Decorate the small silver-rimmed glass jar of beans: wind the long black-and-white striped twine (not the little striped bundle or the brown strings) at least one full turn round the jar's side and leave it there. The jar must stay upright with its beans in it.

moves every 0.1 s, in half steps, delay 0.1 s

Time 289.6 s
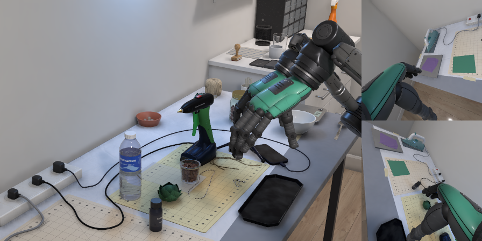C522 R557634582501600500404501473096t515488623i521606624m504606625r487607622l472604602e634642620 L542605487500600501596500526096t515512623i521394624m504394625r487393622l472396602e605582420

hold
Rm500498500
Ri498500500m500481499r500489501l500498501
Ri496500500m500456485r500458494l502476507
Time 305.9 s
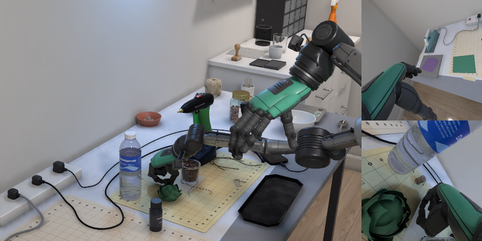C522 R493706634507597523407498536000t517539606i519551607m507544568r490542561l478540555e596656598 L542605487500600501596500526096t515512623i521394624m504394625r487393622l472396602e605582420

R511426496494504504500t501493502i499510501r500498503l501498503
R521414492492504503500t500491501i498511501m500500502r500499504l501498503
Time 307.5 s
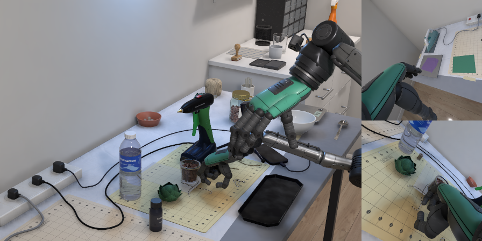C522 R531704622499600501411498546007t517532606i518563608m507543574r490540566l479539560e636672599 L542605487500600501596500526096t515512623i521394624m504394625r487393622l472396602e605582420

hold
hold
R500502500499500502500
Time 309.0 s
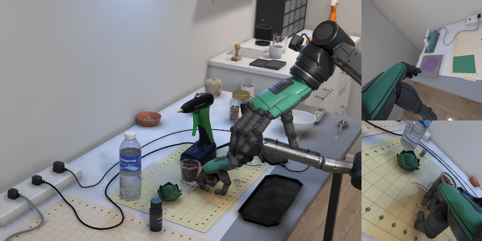C522 R531709623497600501411497545007t517532606i518563607m507543574r490540566l479539560e637673597 L542605487500600501596500526096t515512623i521394624m504394625r487393622l472396602e605582420

Rt500499501
hold
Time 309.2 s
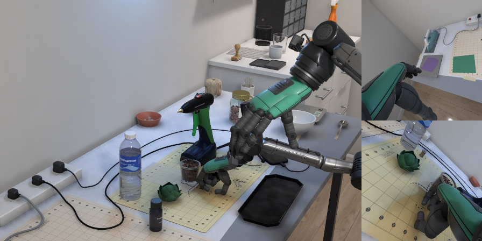C522 R531709623498600501411497545007t517532606i518563608m507543574r490540566l479539560e637673597 L542605487500600501596500526096t515512623i521394624m504394625r487393622l472396602e605582420

hold
hold
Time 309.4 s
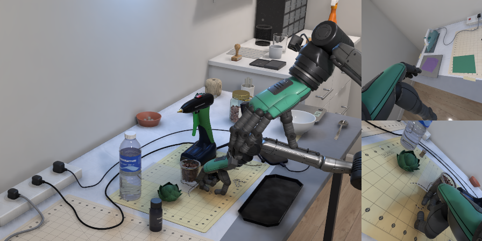C522 R531709623497600501411497545007t517531606i518563608m507543574r490540566l479539560e637673597 L542605487500600501596500526096t515512623i521394624m504394625r487393622l472396602e605582420

R500504500
R500506500
hold
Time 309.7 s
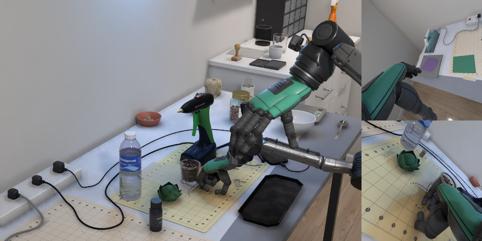C522 R531709623497600501411497545007t517531606i518563608m507543574r490540566l479539560e637673597 L542605487500600501596500526096t515512623i521394624m504394625r487393622l472396602e605582420

hold
hold
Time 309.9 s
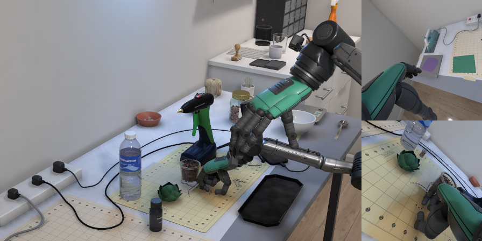C522 R531709622497600501411497545007t517531606i518563608m507543574r490540566l479539560e637673597 L542605487500600501596500526096t515512623i521394624m504394625r487393622l472396602e605582420

Rt500505500i500495500
R500506500
Ri500495500
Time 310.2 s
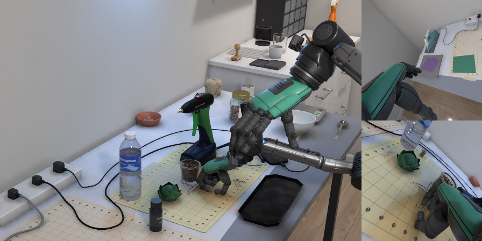C522 R531709622497600501411497545004t517534606i518560608m507543574r490540566l479539560e637673597 L542605487500600501596500526096t515512623i521394624m504394625r487393622l472396602e605582420

Ri500496501
Ri500496501
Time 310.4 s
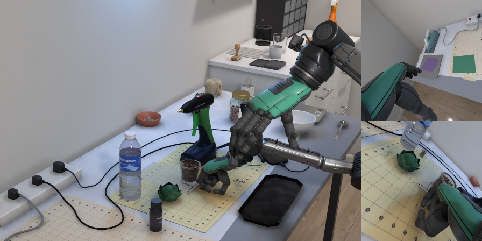C522 R530709623497600501411497545000t517536606i518558607m507543574r490540566l479539560e637673597 L542605487500600501596500526096t515512623i521394624m504394625r487393622l472396602e605582420

Rt500501501i500496501
R503508499t500502500i500495500
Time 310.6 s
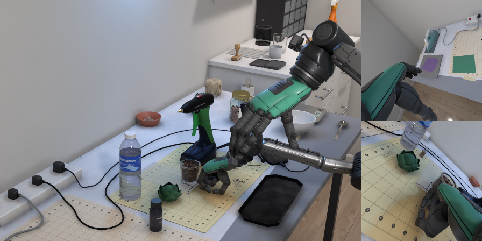C522 R530709623497600501411497545000t517537606i519555608m507543574r490540566l479539560e637673597 L542605487500600501596500526096t515512623i521394624m504394625r487393622l472396602e605582420

Rt500503500
R503506499t500504500i500497500
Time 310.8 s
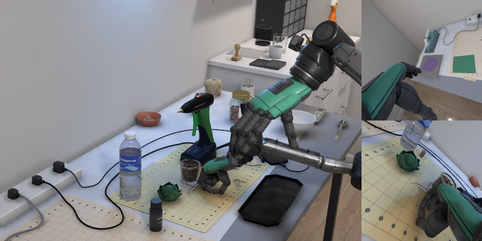C522 R530709623497600501411497545000t517538606i519552607m507543574r490540566l479539560e637673597 L542605487500600501596500526096t515512623i521394624m504394625r487393622l472396602e605582420

Ri500496500
Rt500504500
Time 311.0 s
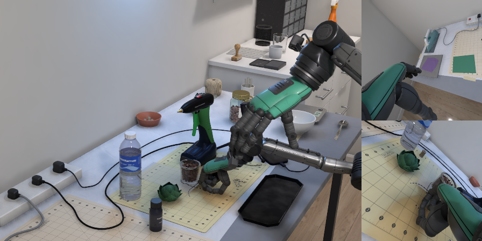C522 R530709622497600501411497545000t517539606i519552608m507543574r490540566l479539560e637673597 L542605487500600501596500526096t515512623i521394624m504394625r487393622l472396602e605582420

R502508501t500504500i500496499
Rt500505500
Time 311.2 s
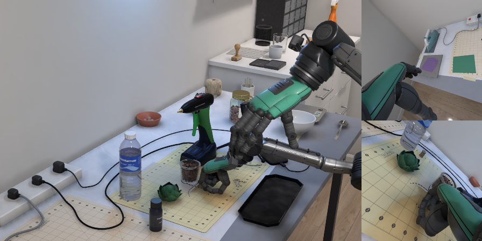C522 R530709622497600501411497545000t517540607i519551608m507543574r490540566l479539560e637673597 L542605487500600501596500526096t515512623i521394624m504394625r487393622l472396602e605582420

R502508501t500501499i500499499
Rt501503498i501496498m500500499r500500499l500500499
R500506500t501506496i501494496m500500497r500500497l501500497
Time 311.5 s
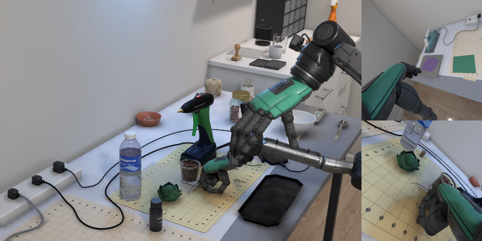C522 R531709622497600501411497545000t517541607i519552608m507543574r490540566l479539560e637673597 L542605487500600501596500526096t515512623i521394624m504394625r487393622l472396602e605582420

hold
Rm500500497r500500497l501500497
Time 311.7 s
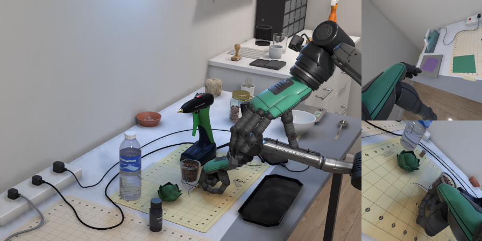C522 R531709623497600501411497545000t517540606i519551607m507544572r490540564l479539558e637673597 L542605487500600501596500526096t515512623i521394624m504394625r487393622l472396602e605582420

Rt501506497m500500497r500500497
Rm500500497r500500497l500500498
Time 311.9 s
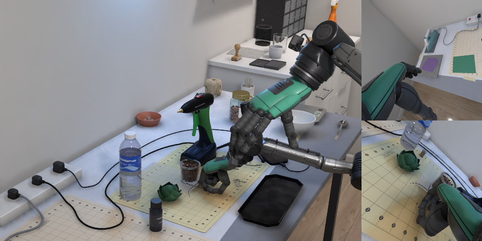C522 R531709623497600501411497545000t517540606i519551607m507544571r490540563l479539557e637673597 L542605487500600501596500526096t515512623i521394624m504394625r487393622l472396602e605582420

Rm500500497r500500497l500500498
R505502503500498500500m500500497r500500497l500501498
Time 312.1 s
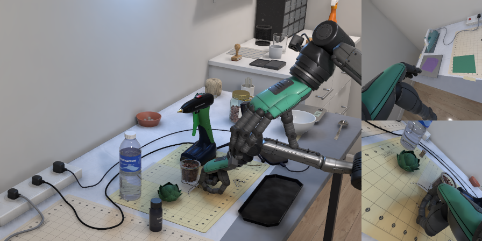C522 R531709623497600501411497545000t517540606i519551607m507544569r490540561l479539555e637673597 L542605487500600501596500526096t515512623i521394624m504394625r487393622l472396602e605582420

R513494506502498501500m500500497l500501498
R520484514504498500500m500500497r500501498l500501498
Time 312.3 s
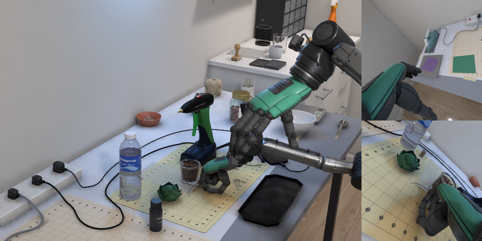C522 R531709623497600501411497545000t518541606i519551607m507544566r491540559l479540554e638673597 L542605487500600501596500526096t515512623i521394624m504394625r487393622l472396602e605582420

R525474523506496501500
R524470529506496501500m500501498l500501499
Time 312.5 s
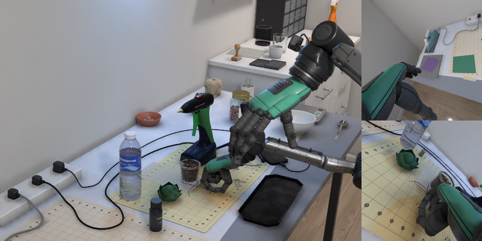C522 R533708624497600503410496544000t517541606i519551608m507544565r491540558l479540553e639673598 L542605487500600501596500526096t515512623i521394624m504394625r487393622l472396602e605582420

R523470535506496501500r499501499l500501499
R517472539506496501500
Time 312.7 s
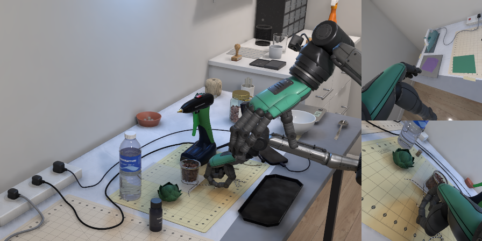C522 R535705627497600505410495543000t517541606i519551608m507544564r491541557l479541552e641672599 L542605487500600501596500526096t515512623i521394624m504394625r487393622l472396602e605582420

R510476544506496501500r499501499l500501499
R503478546506498501500r500502499
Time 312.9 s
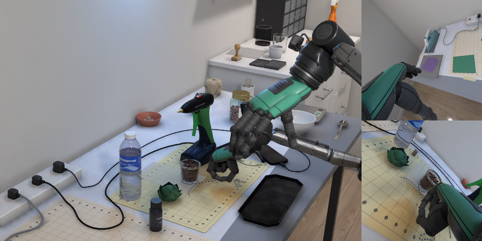C522 R537701632496600508409493541000t517541606i519551608m507545563r490541556l478541551e643670601 L542605487500600501596500526096t515512623i521394624m504394625r487393622l472396602e605582420

R496482542507498499500
R494488532505498498500
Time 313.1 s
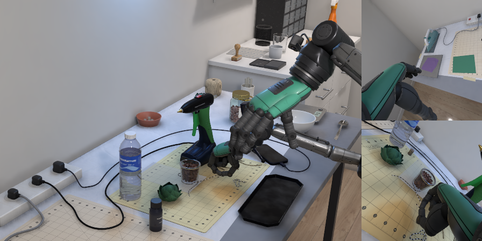C522 R538699636496599509409492540000t517541606i519551608m507545563r490542556l478542551e643669602 L542605487500600501596500526096t515512623i521394624m504394625r487393622l472396602e605582420

hold
R498496504
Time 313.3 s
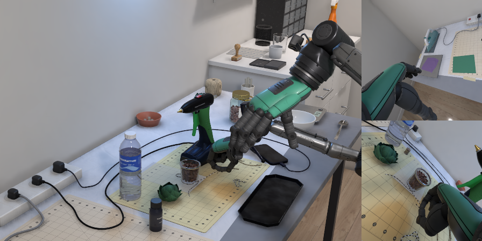C522 R537698640497599512408492539000t518541606i519551608m507545563r490543556l478542551e641667603 L542605487500600501596500526096t515512623i521394624m504394625r487393622l472396602e605582420

hold
hold
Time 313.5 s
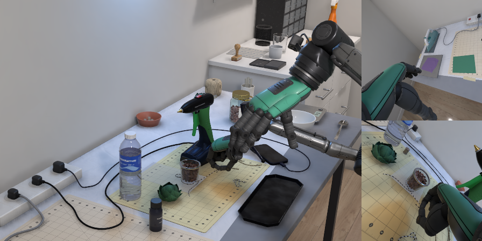C522 R537698640496599512408492539000t518541606i519551608m507545563r490543556l478542551e641667603 L542605487500600501596500526096t515512623i521394624m504394625r487393622l472396602e605582420

hold
R495496515504498500500
R487492534507496499500
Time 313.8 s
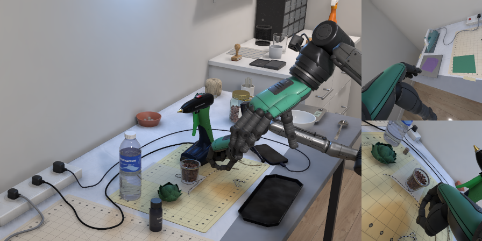C522 R537698640496599512408492539000t518541606i519551608m507545563r490543556l478542551e641667604 L542605487500600501596500526096t515512623i521394624m504394625r487393622l472396602e605582420

R475490544510496498500
R466490546511496496500
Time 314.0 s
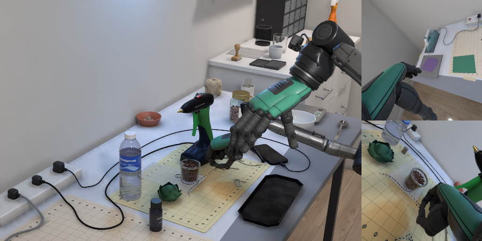C522 R535697643497599514408492538000t518541606i519551608m507545563r490543556l478542551e639666605 L542605487500600501596500526096t515512623i521394624m504394625r487393622l472396602e605582420

R455492541512494497500
R447494533512494497500
